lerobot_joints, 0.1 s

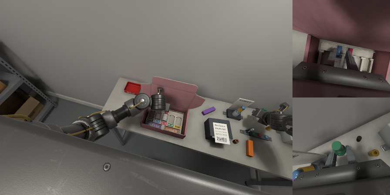R joints 62 52 -112 66 -7 -19 -63, 623 -544 73, 62 -15 -77, -26 -97 -2, 29. L joints 24 6 -46 85 -31 -76 76, 516 28 64, 39 -7 -92, -5 -100 6, 30. Torso joints 913. Base. Head 15 58. Camera 119 17 795, 52 14 -84, 26 -97 0
{"right_j1.pos": 61.9, "right_j2.pos": 52.1, "right_j3.pos": -112.1, "right_j4.pos": 65.6, "right_j5.pos": -7.4, "right_j6.pos": -18.5, "right_j7.pos": -62.8, "right_grip.pos": 26, "left_j1.pos": 23.6, "left_j2.pos": 6.0, "left_j3.pos": -46.2, "left_j4.pos": 85.2, "left_j5.pos": -31.4, "left_j6.pos": -76.1, "left_j7.pos": 76.0, "left_grip.pos": 27, "t1.pos": 912.8, "forward.pos": 0.0, "left.pos": 0.0, "turn_left.pos": 0.0, "pan.pos": 15.0, "tilt.pos": 57.6}

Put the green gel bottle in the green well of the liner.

{"right_j1.pos": 70.3, "right_j2.pos": 61.0, "right_j3.pos": -112.0, "right_j4.pos": 79.9, "right_j5.pos": -17.5, "right_j6.pos": -13.4, "right_j7.pos": -65.1, "right_grip.pos": 0, "left_j1.pos": 17.7, "left_j2.pos": 8.5, "left_j3.pos": -38.9, "left_j4.pos": 97.4, "left_j5.pos": -37.2, "left_j6.pos": -68.7, "left_j7.pos": 76.5, "left_grip.pos": 40, "t1.pos": 912.5, "forward.pos": -0.1, "left.pos": 0.0, "turn_left.pos": 0.0, "pan.pos": 15.1, "tilt.pos": 57.5}
